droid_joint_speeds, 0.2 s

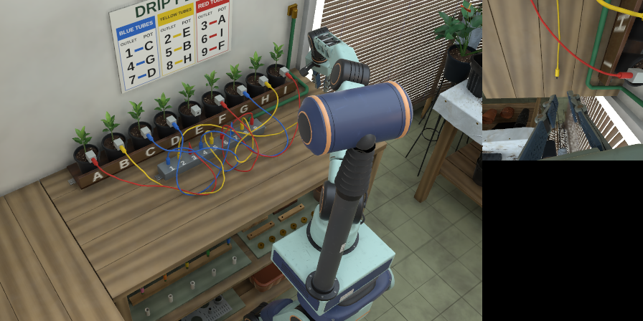R joints 43 57 18 58 -33 54 53, 595 -463 145, 11 -32 -94, 95 31 1, 26. Torso joints 368. Base. Camera -536 780 1486, 54 -41 -73, -58 -82 4

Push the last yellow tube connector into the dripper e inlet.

[-0.23, 0.28, -0.31, -0.03, 0.03, -0.13, 0.78, 0.81, 0.000, 0.000, 0.000, 0.00]
